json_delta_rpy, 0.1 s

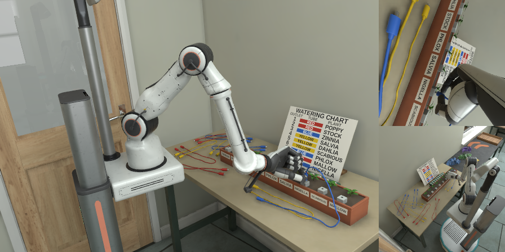R 613 -338 911, 71 -59 -40, 64 77 0, 0, tips 24 53 156, 26 81 156, 9 65 89, -15 61 79, -32 60 72. Base. Camera -225 -1194 1558, 36 87 -33, 91 -41 -10

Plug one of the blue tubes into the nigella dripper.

{"arm": {"thumb": {"thumb_x": 0.7, "thumb_y": 0.9, "thumb_z": -1.0}, "index": {"index_x": 1.0, "index_y": -1.0, "index_z": -1.0}}}
